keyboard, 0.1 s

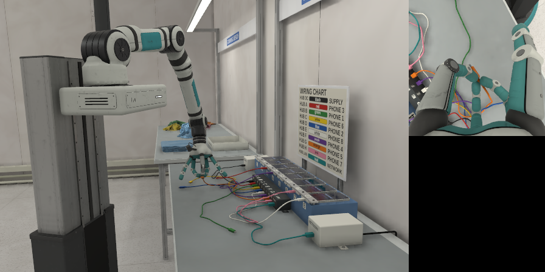R -21 421 1478, 5 93 -37, -14 38 92, 8, tips 0 -10 130, 94 -31 143, 9 10 132, -9 10 132, -97 -32 142. Base. Camera 1366, 0 16 99, 100 3 0

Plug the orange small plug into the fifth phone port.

> w1 x3 B 1 -2 0.0
